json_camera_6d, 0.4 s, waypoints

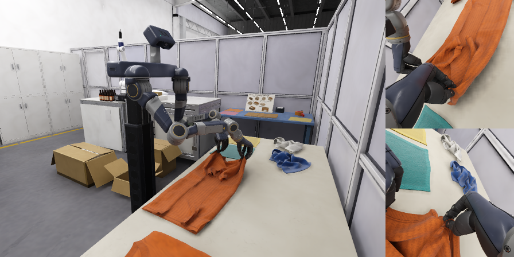R 298 166 1221, 1 97 26, 88 -13 45, 0, tips 9 39 123, 21 45 124, 5 53 128, -12 48 122, -28 49 109. L 167 141 1315, 0 97 24, -30 -23 93, 0, tips 13 -43 124, 23 -54 127, 3 -45 123, -12 -47 122, -28 -49 109. Base. Camera 1346, 1 -97 -25
{"right": {"position": [0.298, 0.166, 1.221], "rotation": [-0.466, -0.226, 0.855, 0.885, -0.132, 0.447], "gripper": 0.000, "thumb": [0.009, 0.039, 0.123], "index": [0.021, 0.045, 0.124], "middle": [0.005, 0.053, 0.128], "ring": [-0.012, 0.048, 0.122], "little": [-0.028, 0.049, 0.109]}, "left": {"position": [0.167, 0.141, 1.315], "rotation": [-0.954, 0.070, -0.293, -0.301, -0.231, 0.925], "gripper": 0.000, "thumb": [0.013, -0.043, 0.124], "index": [0.023, -0.054, 0.127], "middle": [0.003, -0.045, 0.123], "ring": [-0.012, -0.047, 0.122], "little": [-0.028, -0.049, 0.109]}, "base": [0.000, 0.000, 0.000]}

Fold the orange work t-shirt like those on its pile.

{"right": {"position": [0.300, 0.171, 1.225], "rotation": [-0.466, -0.226, 0.855, 0.885, -0.131, 0.447], "gripper": 0.000, "thumb": [0.019, 0.074, 0.105], "index": [0.019, 0.027, 0.114], "middle": [0.005, 0.036, 0.119], "ring": [-0.012, 0.048, 0.122], "little": [-0.027, 0.049, 0.109]}, "left": {"position": [0.169, 0.146, 1.319], "rotation": [-0.954, 0.069, -0.293, -0.301, -0.229, 0.926], "gripper": 0.000, "thumb": [0.021, -0.078, 0.104], "index": [0.018, -0.028, 0.115], "middle": [0.005, -0.040, 0.120], "ring": [-0.012, -0.047, 0.122], "little": [-0.028, -0.049, 0.109]}, "base": [0.000, 0.000, 0.000]}
